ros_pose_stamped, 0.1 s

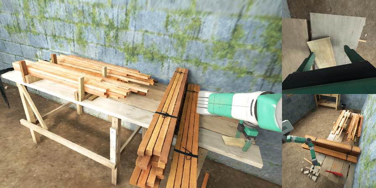R 505 -66 26, 0 0 -100, -97 -24 0, 96. Base. Camera -374 239 636, 84 31 -45, 38 -92 8
pose: {position: {x: 0.5052, y: -0.0659, z: 0.0257}, orientation: {x: -0.787, y: 0.617, z: -0.001, w: 0.001}}
gripper: {position: 0.0956}
base: {forward: 0.0000, left: 0.0000, turn_left: 0.000}

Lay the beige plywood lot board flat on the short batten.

pose: {position: {x: 0.5072, y: -0.0627, z: 0.0163}, orientation: {x: -0.788, y: 0.616, z: -0.001, w: 0.002}}
base: {forward: 0.0000, left: 0.0001, turn_left: 0.000}
